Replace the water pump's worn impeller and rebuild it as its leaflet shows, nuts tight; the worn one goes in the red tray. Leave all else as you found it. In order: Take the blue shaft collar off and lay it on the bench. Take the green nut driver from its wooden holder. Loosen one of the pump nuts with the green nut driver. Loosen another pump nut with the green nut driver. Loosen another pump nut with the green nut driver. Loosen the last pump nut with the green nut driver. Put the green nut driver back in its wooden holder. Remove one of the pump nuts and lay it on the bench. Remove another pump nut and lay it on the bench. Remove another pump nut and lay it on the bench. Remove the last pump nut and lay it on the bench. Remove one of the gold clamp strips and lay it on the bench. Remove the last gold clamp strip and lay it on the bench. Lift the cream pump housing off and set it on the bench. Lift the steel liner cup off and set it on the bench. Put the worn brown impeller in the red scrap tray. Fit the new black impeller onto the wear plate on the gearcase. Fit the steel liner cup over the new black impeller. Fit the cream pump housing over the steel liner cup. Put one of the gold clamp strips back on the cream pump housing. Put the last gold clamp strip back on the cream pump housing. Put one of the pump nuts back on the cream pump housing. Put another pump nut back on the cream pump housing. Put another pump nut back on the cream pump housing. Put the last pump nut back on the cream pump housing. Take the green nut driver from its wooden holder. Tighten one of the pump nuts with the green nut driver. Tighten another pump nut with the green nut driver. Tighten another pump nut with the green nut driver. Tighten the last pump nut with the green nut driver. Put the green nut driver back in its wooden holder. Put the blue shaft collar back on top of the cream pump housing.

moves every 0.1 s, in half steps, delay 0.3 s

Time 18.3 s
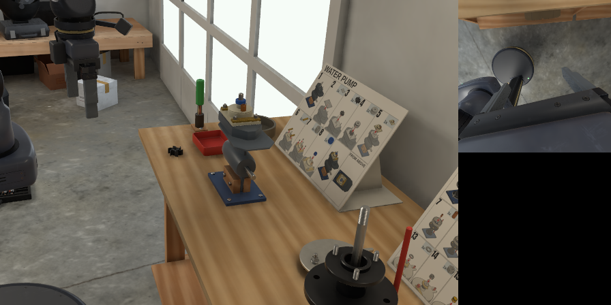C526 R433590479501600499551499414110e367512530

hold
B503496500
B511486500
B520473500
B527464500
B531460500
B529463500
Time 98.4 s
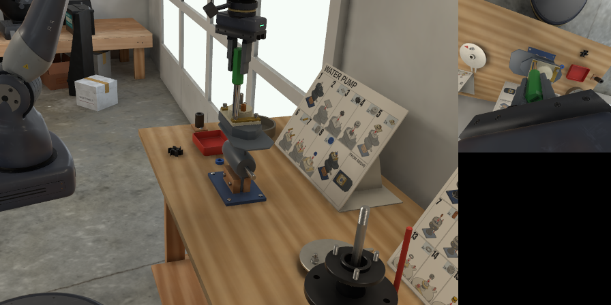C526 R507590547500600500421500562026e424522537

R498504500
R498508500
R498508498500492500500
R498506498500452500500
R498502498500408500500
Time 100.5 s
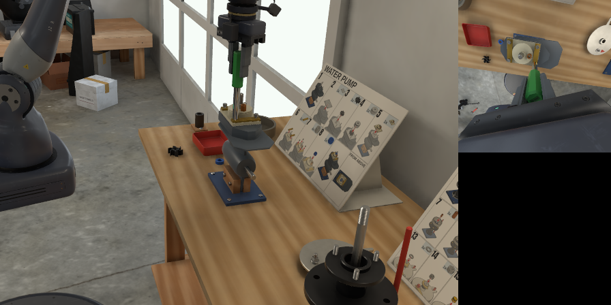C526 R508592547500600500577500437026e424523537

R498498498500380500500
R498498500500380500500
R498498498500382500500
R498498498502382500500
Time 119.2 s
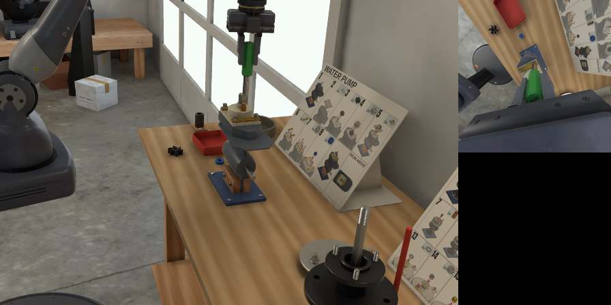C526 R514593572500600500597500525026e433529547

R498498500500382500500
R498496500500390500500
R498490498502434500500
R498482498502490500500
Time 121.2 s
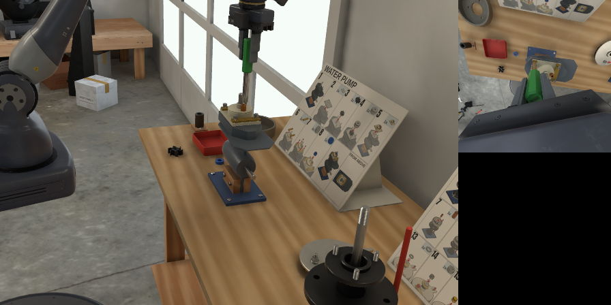C526 R514590572500600500561500421026e433530547

R500498498500618500500
R500498498500620498500
R498498498500618498500
R496498499500616500500
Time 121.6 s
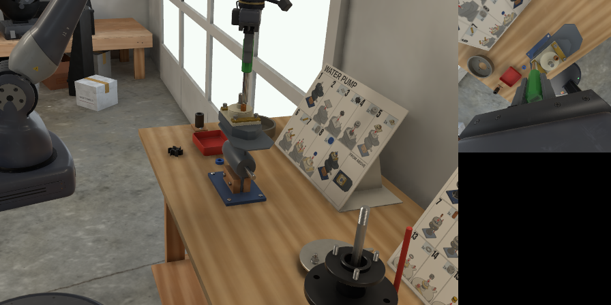C526 R514590572500600500479500402026e433530548

R498498498500616500500
R498498498498618498500
R498498498498618498500
R498496498500610500500
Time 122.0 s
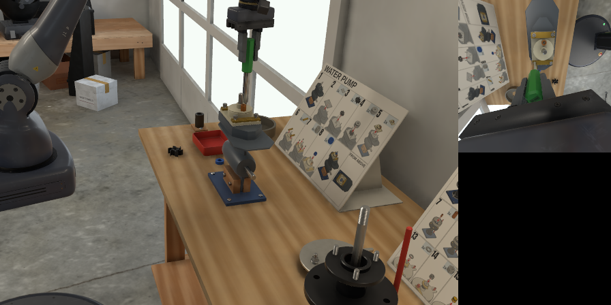C526 R514590572500600500411500454026e432529547

R498496498500570500500
R498498498500526500500
hold
hold
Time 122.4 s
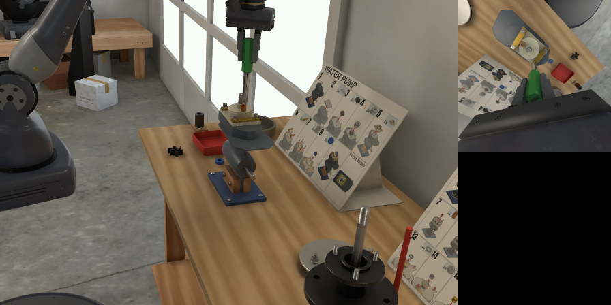C526 R514590572500600500407500538026e432529547

R498500498
R500502498
R500506498
R498510498500492500500
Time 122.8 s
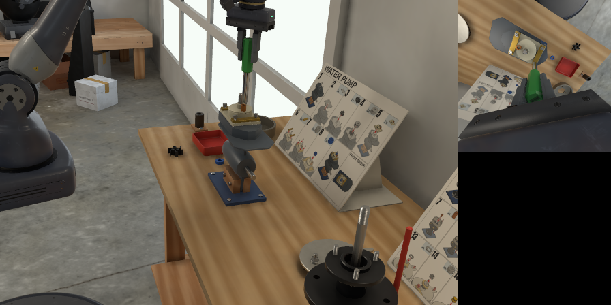C526 R514590572500600500412500548026e432529547

R498506498500452500500
R498502500500408500500
R498498498502386500500
R498498498502380500500
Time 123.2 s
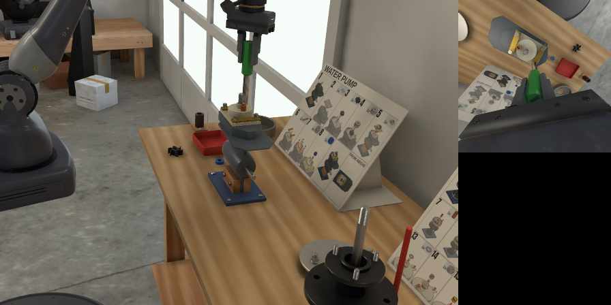C526 R514592571500600500409500542026e433530547

R500498498502382500500
R500498500500382500500
R500498500502382500500
R498498500502382500500
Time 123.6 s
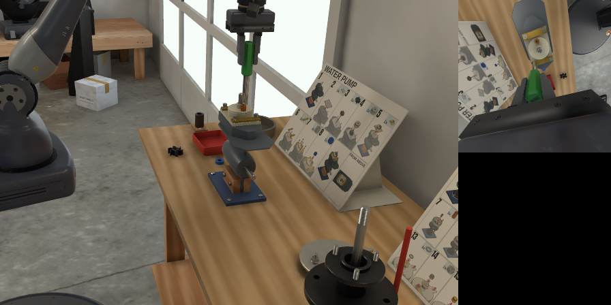C526 R514592571500600500408500461026e432529547

R498498500502382500500
R498498500502380500500
R498498500502382502500
R498498500502382502500
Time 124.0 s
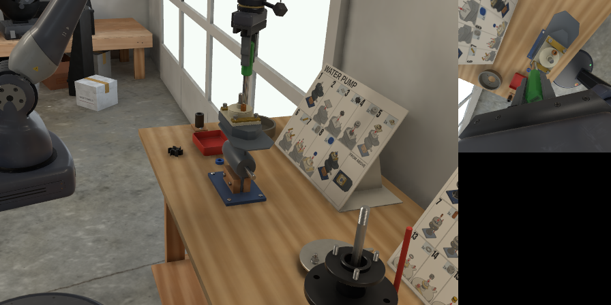C526 R514592572500600500472500404026e432529547

R498498500502380500500
R498498500502380500500
R498498500502382500500
R498498498502380502500
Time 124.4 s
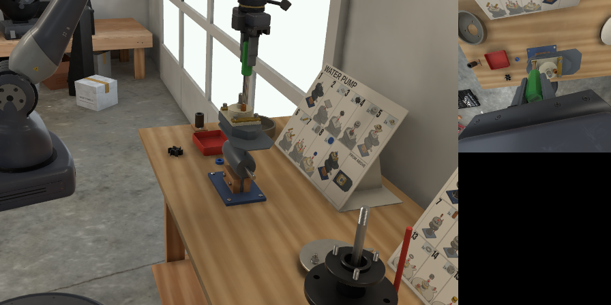C526 R514592572500600500557500418026e433530547

R498498498502380500500
R498498498502380500500
R498498498502382500500
R498498498502382500500
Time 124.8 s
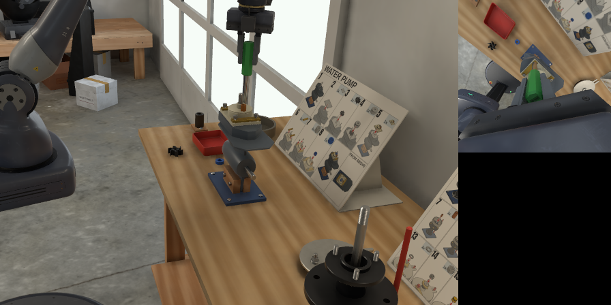C526 R514592572500600500600500492026e433530547

R498498498502380500500
R498498498500382500500
R498498500500382500500
R498496498500390500500
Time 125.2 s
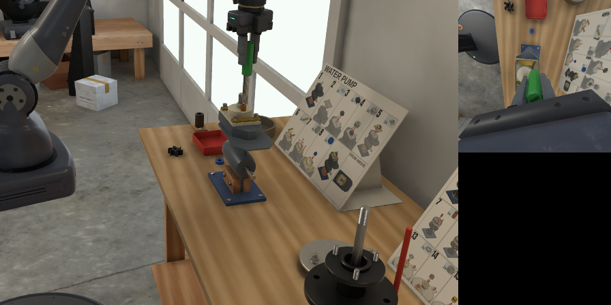C526 R514592572500600500569500572026e432529547

R498490498502436500500
R498484498502488500500
R498486498500548500500
R498492498498590500500
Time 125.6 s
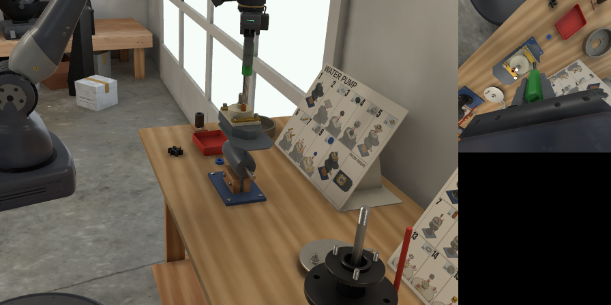C526 R514592572500600500495500600026e432529547

R500496500498610500500
R500498500500612500500
R498498498500612500500
R498498498498614498500
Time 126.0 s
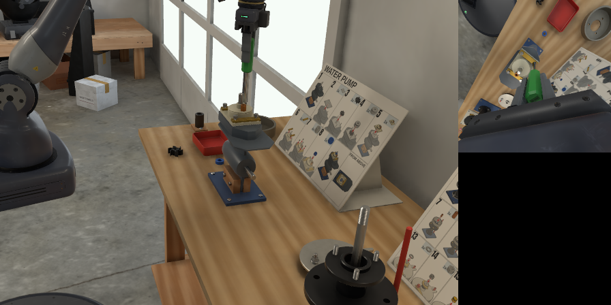C526 R514590572500600500537500593026e432529547

R498498500498614498500
R498498500500614500500
R500498498500614500500
R500498498500612500500
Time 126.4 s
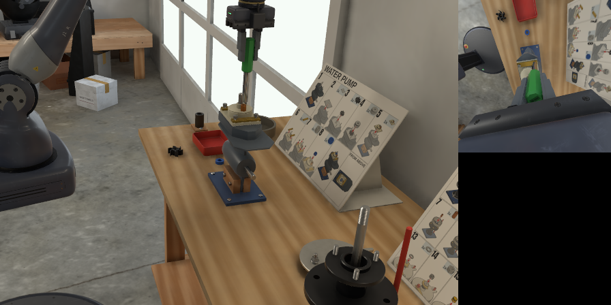C526 R514590572500600500594500534026e432529547

R498498498498614500500
R498498498498614500500
R498498498500614498500
R498498498500612498500
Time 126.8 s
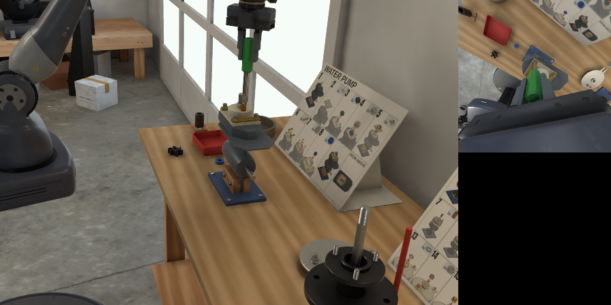C526 R514590572500600500588500453026e433530547

R498496498500612500500
R500498498500612500500
R500498498498614500500
R498498498498614500500
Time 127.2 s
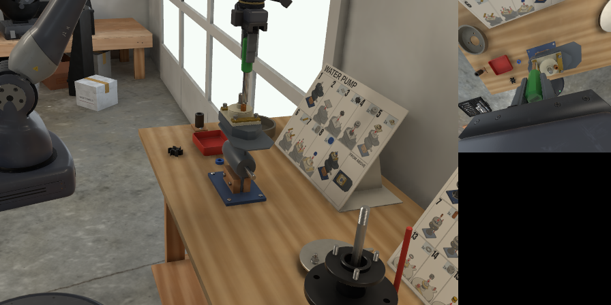C526 R514590572500600500523500403026e432529547

R498498498500614498500
R498498498500604498500
R498498498500566500500
R498498498500524500500
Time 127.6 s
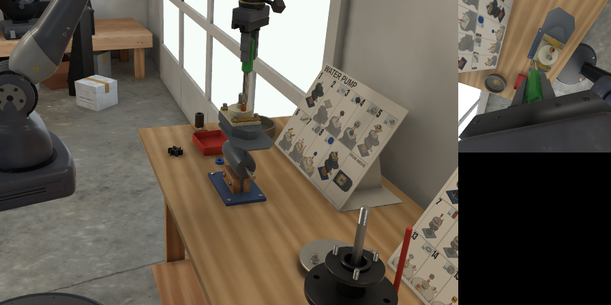C526 R514590572500600500441500419026e433530547

hold
hold
R500500498500500500500
R500502498
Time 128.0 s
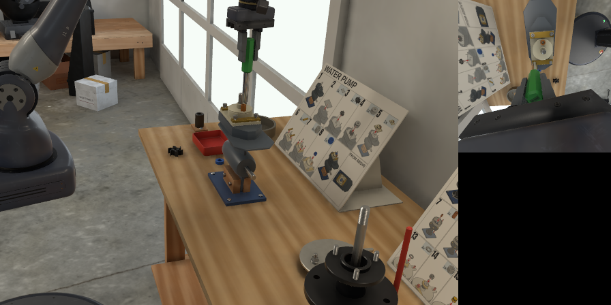C526 R514590571500600500414500448026e432529547

R498506498
R498510498500492500500
R498506500500454500500
R498502500500414500500
R498498500502396500500
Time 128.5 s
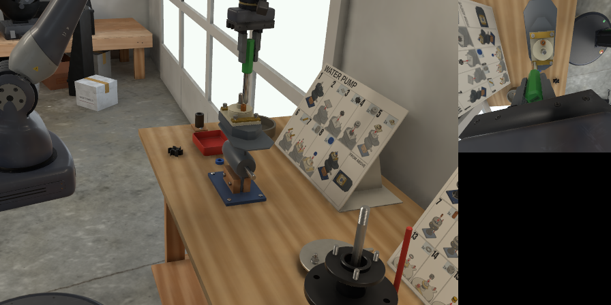C526 R514591571500600500414500448026e433529547

R498498498502392500500
R500498498502390500500
R500498500502390500500
R498498500500390500500
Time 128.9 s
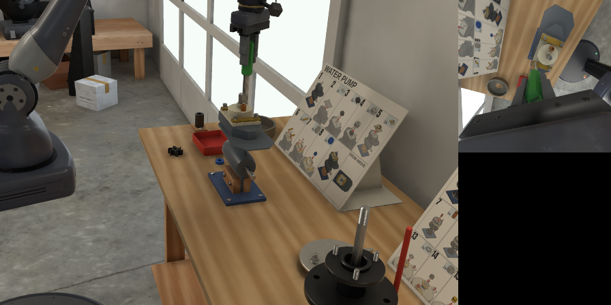C526 R514592572500600500452500412026e433529547

R498498500500392500500
R498498498502390500500
R498498498502392502500
R498498498502392500500
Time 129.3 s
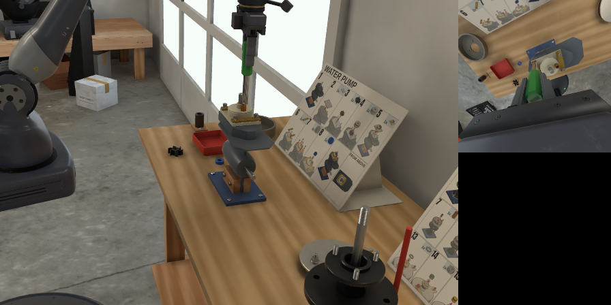C526 R514592572500600500531500405026e433530547

R498498500500390500500
R498498500500390500500
R498498498502390500500
R498498498502390500500
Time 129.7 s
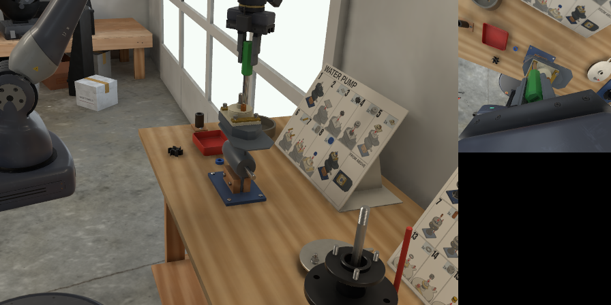C526 R514592572500600500591500458026e432529547

R498498498502392500500
R498498498500392500500
R498498498502390500500
R498498498500390500500
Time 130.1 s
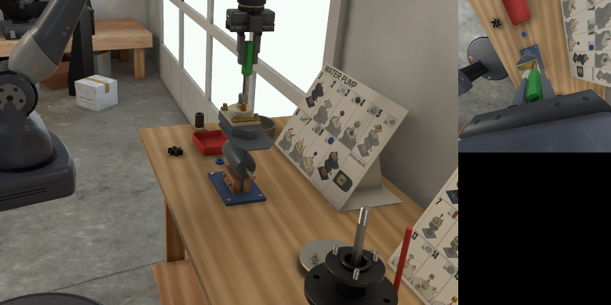C526 R514592572500600500593500538026e432529547

R498498498500396500500
R500498498500434500500
hold
R500498498500496500500
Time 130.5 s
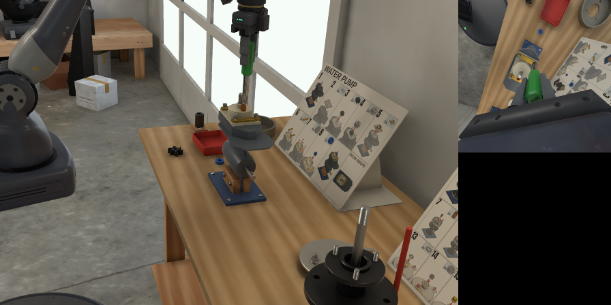C526 R514592572500600500536500593026e432529547

R498498498
hold
R498496498
R498490498500504500500
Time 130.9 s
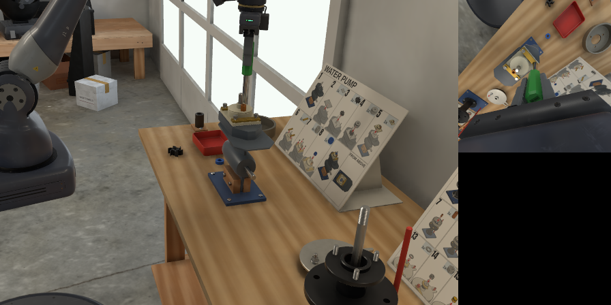C526 R514592572500600500508500600026e432529547

R498482502500512500500
R491480518500530500500
R482484541500552500500
R471496571498576500500
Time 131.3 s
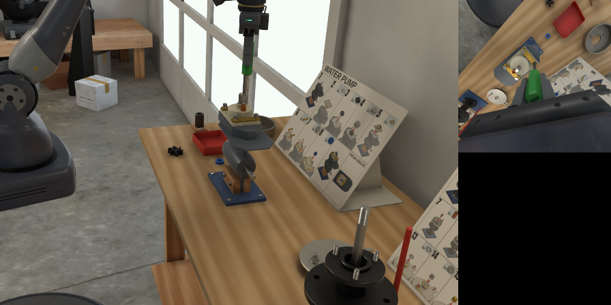C526 R514591572500600500509500600026e432529547

R462510597498592500500
R456524610500598500500
R455532612500602498500
R456538610500602498500
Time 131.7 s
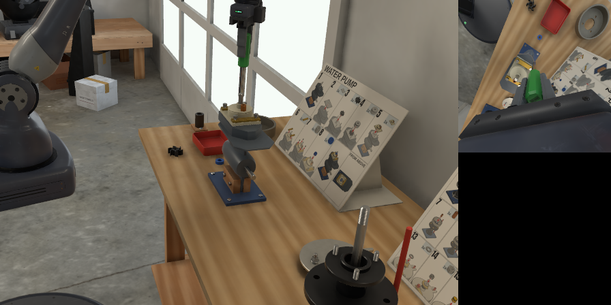C526 R510589580500600500544500590026e431529551

R458542610500602498500
R458546606500602500500
R458550606502602500500
R459554603502600498500
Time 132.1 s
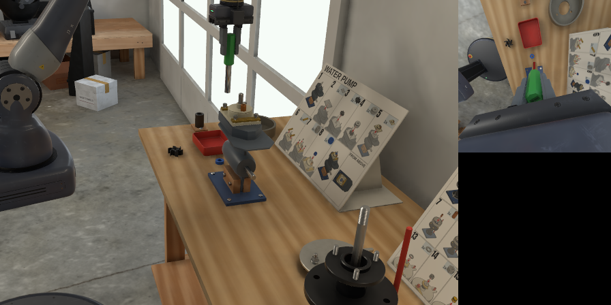C526 R501596605500600499593500536026e428531561

R459558603500602498500
R463560599500602500500
R462566597500604500500
R463568591502602498500
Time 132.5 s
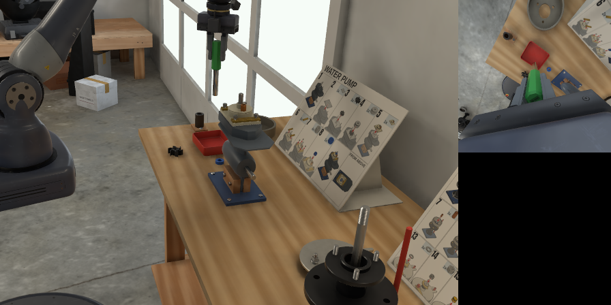C526 R493606625500600500596500471026e428537574

R466570584502600498500
R477562560502584500500
R486552539500566500500
R492524515502536500500
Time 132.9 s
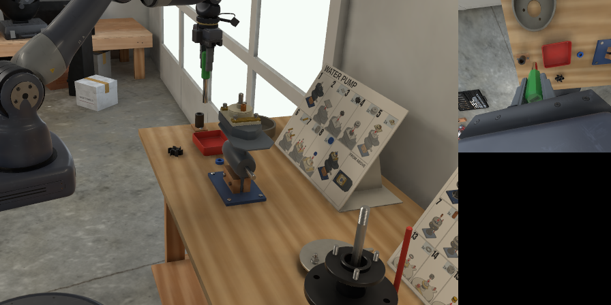C526 R484622650500600499541499409026e428549587

R496504503502512500500
R499496496
hold
hold
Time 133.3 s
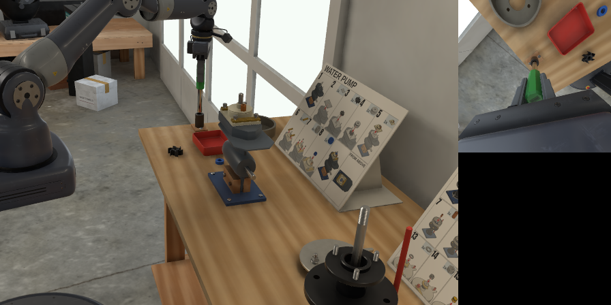C526 R480633660500600500494500400026e429558594

hold
hold
R501496496
hold
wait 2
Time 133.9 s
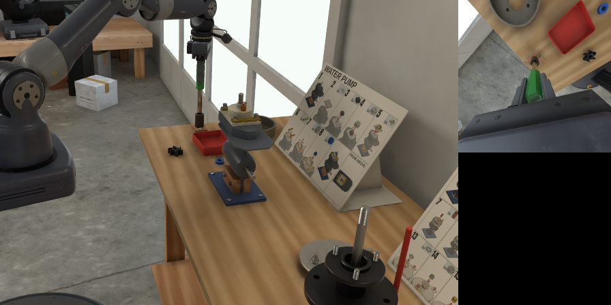C526 R480633660500600500493500400026e429558594

R499500496
R499504496
R499510496
R500514498
R500508498
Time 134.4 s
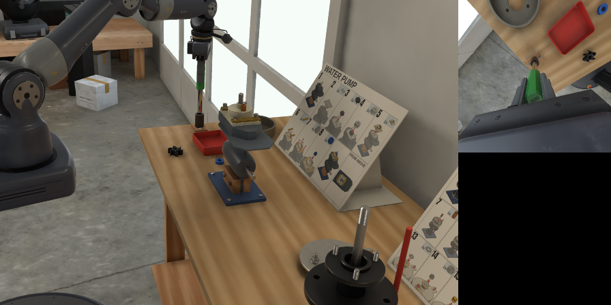C526 R481633659500600500493500400026e429558594

hold
hold
R499512496
R499528496
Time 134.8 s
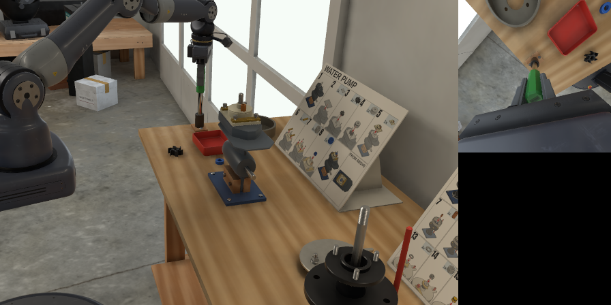C526 R481636659500600500493500400026e429559594

R500538498
R500536498500500498500
R500528498
R500516498
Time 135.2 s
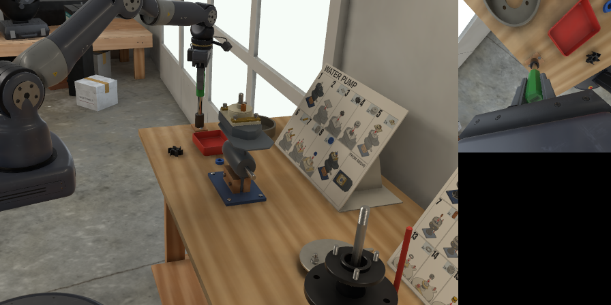C526 R481640659499600500493500400026e429559595

R499508496
R499504496
R500500498
hold
